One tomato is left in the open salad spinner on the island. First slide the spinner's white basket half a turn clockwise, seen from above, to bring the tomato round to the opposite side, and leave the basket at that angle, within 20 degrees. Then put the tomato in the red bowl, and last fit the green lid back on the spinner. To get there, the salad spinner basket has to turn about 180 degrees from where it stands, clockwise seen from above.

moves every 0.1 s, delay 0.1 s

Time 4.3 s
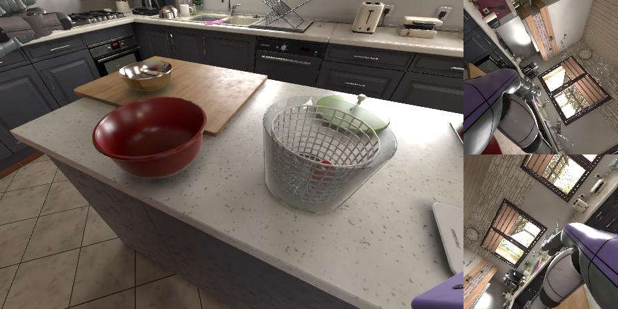C543 R558463331427496568568496573096t515488623i521606624m504606625r487607622e620526270 L444508321567487573574506433096t515512623i521394624m504394625r487393622e421588248

hold
Lt507496501i500497499m500499500
Lt537474501i501491496m500491499r500496499
Lt558443487i503475486m500478495r499487495
Lt551418467i505470479m500461483r497472485
Lt511412453i505470475m500464479r496469480
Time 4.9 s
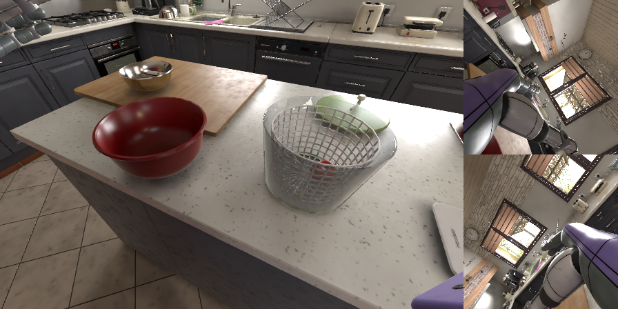C543 R558463331427496568568496573096t515488623i521606624m504606625r487607622e620526270 L444508321567487573574506433082t564476619i523379617m504378623r487384619e421588248

Lt486438464i503484485r496479484
Lt480468481i501495495m501491491
Lt490491495i499502502m500499499r499498498
Lt494506506i493526520m500521514r500511509
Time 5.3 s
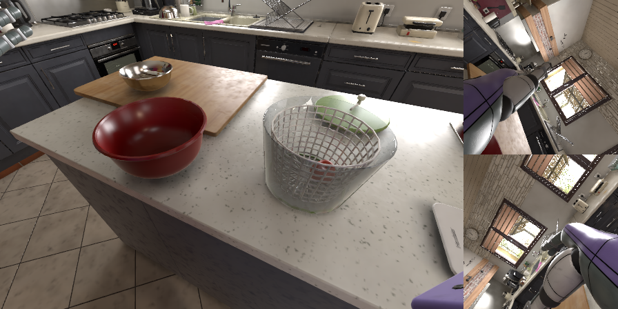C543 R558463331427496568568496573096t515488623i521606624m504606625r487607622e620526270 L444508321567487573574506433032t562400576i526360601m504348603r483358601e421588248

Lt491521512i491558527m499574519r503553521
Lt482535511i493578519m501601485r506591498
Lt471543500i497562506m503581456r507585458
Lt473536494m502536455r504548450
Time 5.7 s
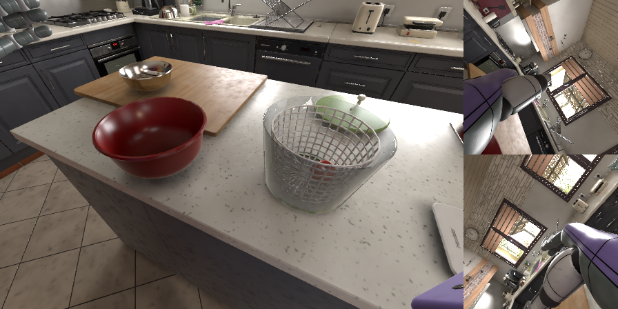C543 R558463331427496568568496573096t515488623i521606624m504606625r487607622e620526270 L444508321567487573574506433000t546424589i517427629m505439610r487433614e421588248

Lm501507478r502512468
Lt490511498i500506498m500501494
Lt497502498i501507498m500500497r500500495
R502505506499501499500 L502501502498502502500t497502498
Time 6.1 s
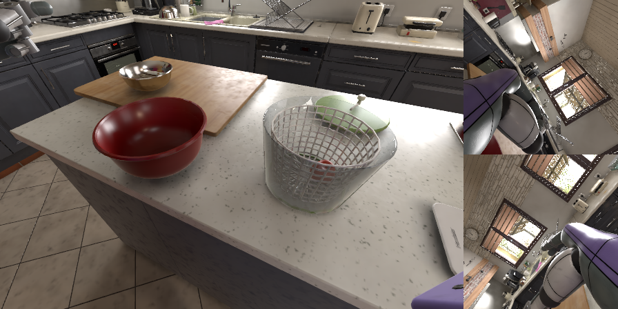C543 R558463331427496568568496573096t515488623i521606624m504606625r487607622e620526270 L444508321567487573574506433000t523454583i517449625m506456575r490460570e421588248

R504514515498501497500 L506503506496505506500m500500499
R506524526496502495500 L510506511494508511500i500501500r500500499
R509532535495504493500 L513507515492511515500t500500499
R510537540494504492500 L515508516492512517500t500500499
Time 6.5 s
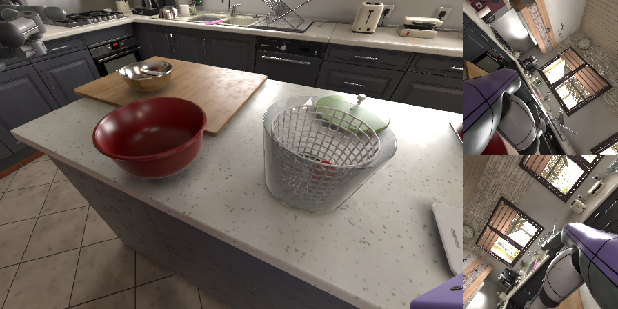C543 R559469337428502569569496572096t515488623i521606624m504606625r487607622e620529271 L447510324573497569569508428000t521456581i518452625m506456574r490460567e417585249

R510538541494504493500 L516509517492512518500
R510537539494505493500 L517509517493512519500
R511537539494505493500 L518509517494512520500
R510536539494504493500 L519509516496512520500
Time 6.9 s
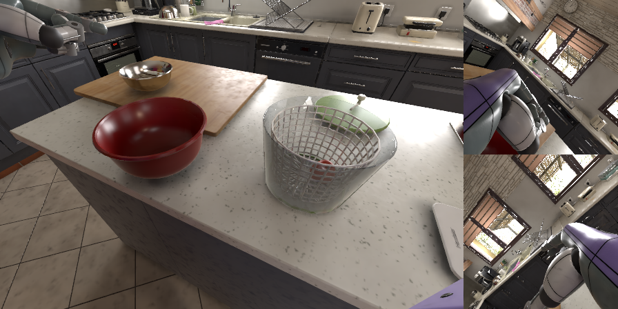C543 R564488357434518573574493567096t515488623i521606624m504606625r487607622e619535272 L455515331581529551548516414000t521456580i518453624m506456574r490460566e408571255

R510538540494504492500 L521509516497511520500
R511538540493505493500 L524509515498511520500
R512537539493505493500 L528509514499511521500
R512538539493505493500 L531510513500510521500
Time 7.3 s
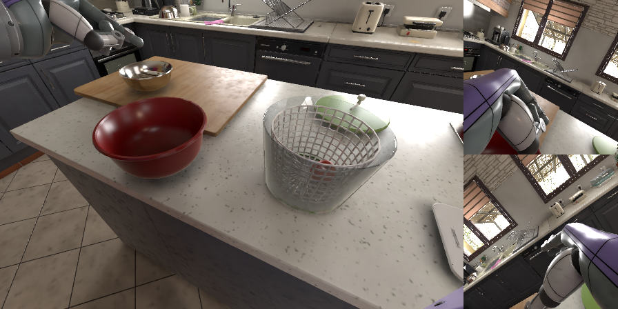C543 R569503373441530575576492564096t515488623i521606624m504606625r487607622e619531272 L464520337577552537529523407000t521456580i518453624m506456574r490460566e408563261

R513538538494505493500 L534510511502510521500
R515539538493505493500 L538511509503510521500
R515538536493505493500e484467518 L540511508504509520500
R517539535493506493500 L545511506506509520500
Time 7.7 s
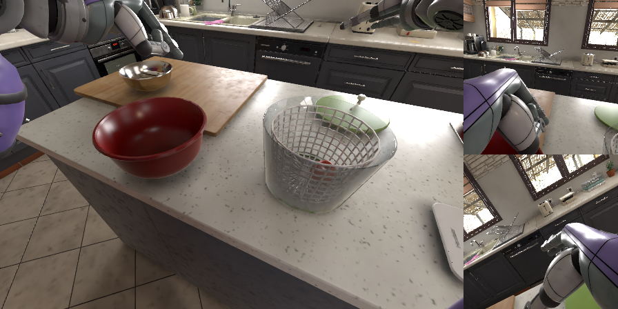C543 R575521390450544574579489560096t515488623i521606624m504606625r487607622e616516275 L478525342561574527506530405000t521456580i518453624m506456574r490460566e414554270

R519539535493506493500 L549511505508509520500e520479518
R521539532492506494500 L551512503508508519500e518476516
R522539528492506494500 L551512501509507518500e524481516
R526539525493506494500 L552512500510507517500e530487515
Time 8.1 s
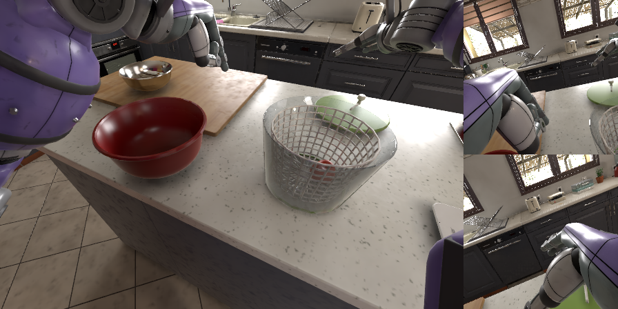C543 R585541406463559571583487554096t515488623i521606624m504606625r487607622e604506290 L501532344537588530480539410000t521456580i518453624m506456574r490460566e426543280

R529540524493505494500 L553512499511507515500
R530541522492505494500 L553512498512507514500e534489512
R528541520492506494500 L552512498512506514500e529478510
R520536515495505496500 L546510498511505512500e526469508
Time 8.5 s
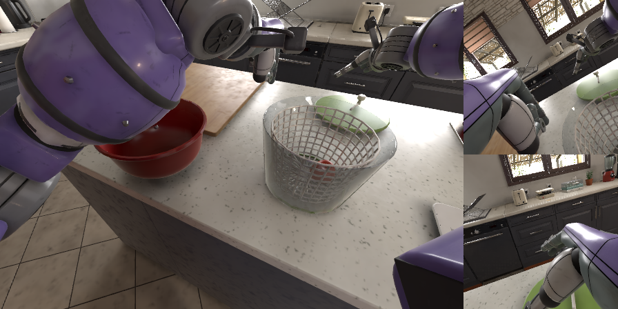C543 R596558415472569567585486550096t515488623i521606624m504606625r487607622e596508299 L520536344522589540463545419000t521456580i518453624m506456574r490460566e437539284

R511532508498502498500 L538509499510504509500e519469504
R504524503499501499500 L528507499508503506500e516476502
R500515502 L518504499505502503500e511486501
R499509501 L509502499503502501500e507494501
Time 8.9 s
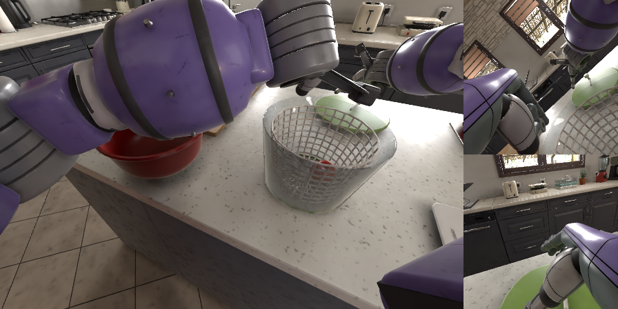C543 R603573419478574564587485548096t515488623i521606624m504606625r487607622e588517306 L538541344511584553450550429000t521456580i518453624m506456574r490460566e448526287

hold
L501500500500500500500
L500500500
hold
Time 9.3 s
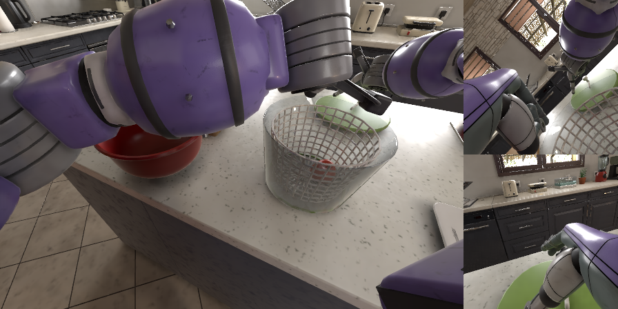C543 R603574419478574564587485547096t515488623i521606624m504606625r487607622e588517307 L540540344510584554449551431000t521456580i518453624m506456574r490460566e449525287

L496506502499499500500e496497499
L492515504497497500500e495495499
L488524506496494499500e495494499
L485532508495493499500e495505500
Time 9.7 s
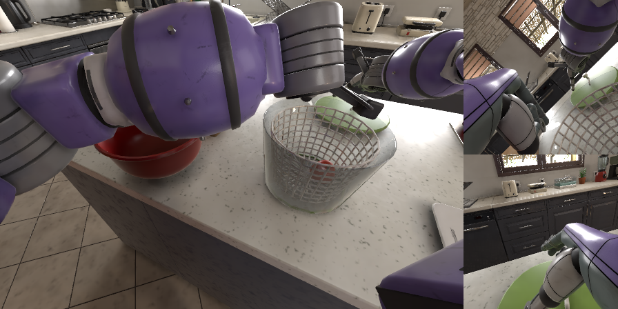C543 R603574419478574564587485547096t515488623i521606624m504606625r487607622e588517307 L537545345509585552452549428000t521456580i518453624m506456574r490460566e447524286

L487531509495494500500e495512500
L491528509497497500500e497514500
L497518510
L501507513500502500500
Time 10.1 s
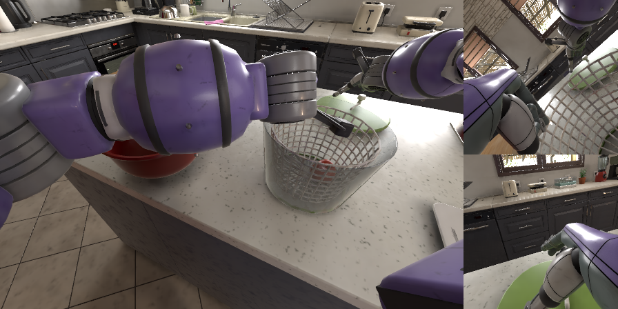C543 R603574419478574564587485547096t515488623i521606624m504606625r487607622e588517307 L533557349506588548457545422000t521456580i518453624m506456574r490460566e446528286

L509502514500506500500
L516500514500509500500
L521500512500512500500
L523500509500513500500i499497501
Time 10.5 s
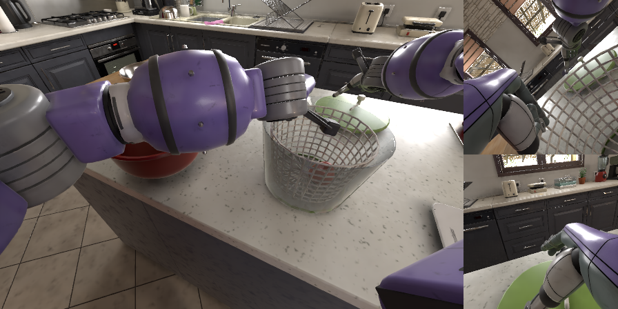C543 R603574419478574564587485547096t515488623i521606624m504606625r487607622e588518307 L538559355511588546449545427000t521456580i518455624m506456574r490460566e450530287

L523499506501512500500e515496501
L524500503501512500500i499496501e514495500
L525500500500513499500i499495502
L525500497500513499500
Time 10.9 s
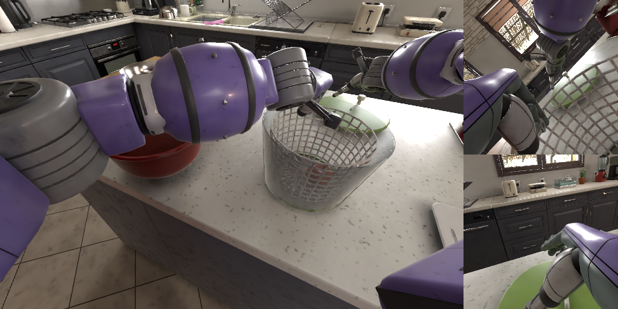C543 R603574419478574564587484547096t515488623i521606624m504606625r487607622e588517307 L547559356518588544438545436000t521456580i518455624m506456574r490460566e455528287

L523499493501513500500
L523499490501513500500i499494502
L522499487500513499500
L520500484500513499500i499493502
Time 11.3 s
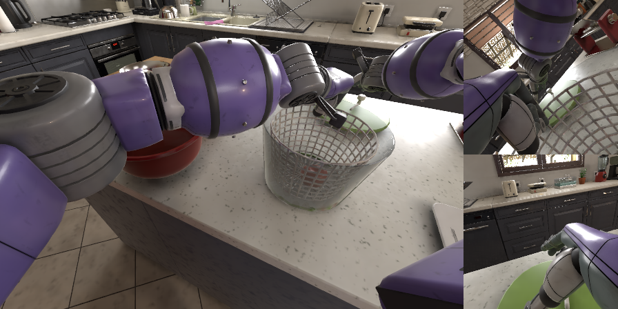C543 R603574419478574564587485547096t515488623i521606624m504606625r487607622e588517307 L558559353527588540427545449000t521456580i518454624m506456574r490460566e461527287

L518500482500513500500e506495499
L515500480500512500500
L512500478500513500500i499494502
L510500476500513500500
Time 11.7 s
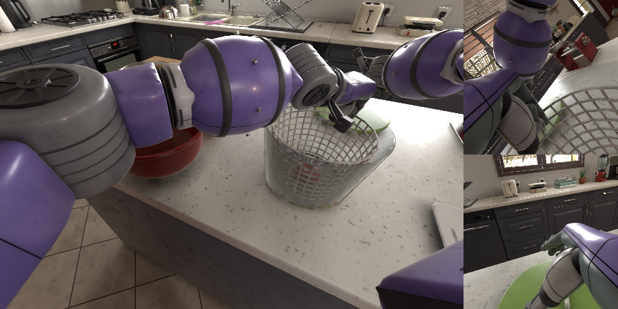C543 R603574419478574564587485547096t515488623i521606624m504606625r487607622e588517307 L566559345534588534419545464000t521456580i517453624m506456574r490460566e463525287

L506500475500513500500
L503500474500513500500
L500500475500513500500i499497501
L497500475499513500500i499497501e489508500
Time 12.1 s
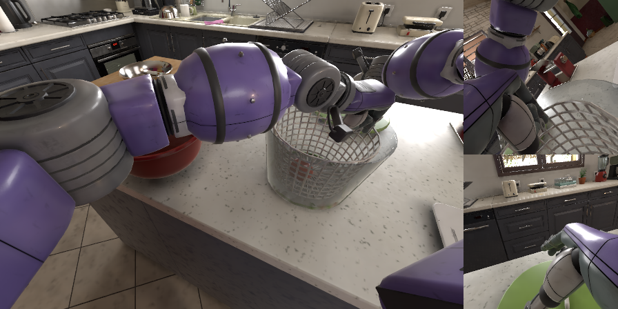C543 R603574419478574564587485547096t515488623i521606624m504606625r487607622e588517307 L569559333540588527413546483000t521456580i517450625m506456574r490460566e460530287

L493500475499513500500i499498501e486506500
L490501476500513500500e486509500
L489501478500512500500i499499500e487508500
L488501482499511500500e486504499
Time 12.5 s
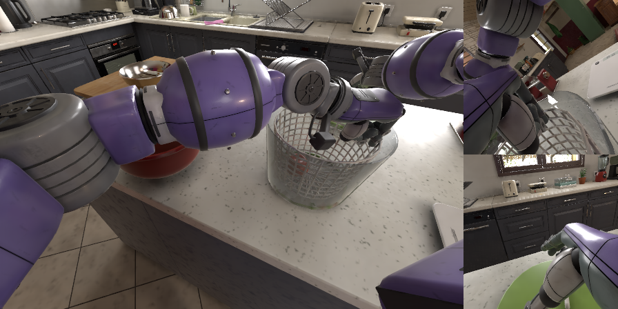C543 R603574419478574564587485547096t515488623i521606624m504606625r487607622e588517307 L566559324544587520411546498000t521456580i517451625m506456574r490460566e455533287

L488501485499510500500e487501499
L488500487499510500500i499496501e490503499
L488500493499507501500e492502499
L488498502e494497500
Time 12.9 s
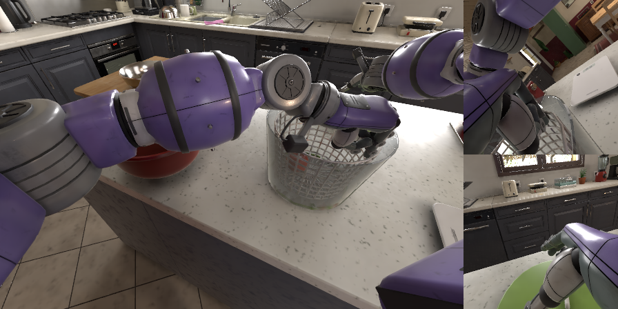C543 R603574419478574564587485547096t515488623i521606624m504606625r487607622e588517307 L560559317547587511412546512000t521456580i517453624m506456574r490460566e449534287

L488487508i499495501e494487500
L489471510501499502500i500498501e495473499
L490467510502494506500i500499500e497461498
L489475512502489510500i500501500e498452495
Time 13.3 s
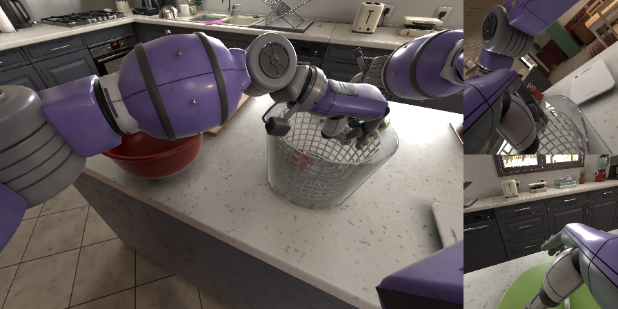C543 R603574419478574564587485547096t515488623i521606624m504606625r487607622e588517307 L555553319546588511411544513000t521456580i517452625m506456574r490460566e447528286

L488485514502486513500i500501500
L488491515502486514500i500501500
L488495515501486515500
L488495515500485515500e516470491
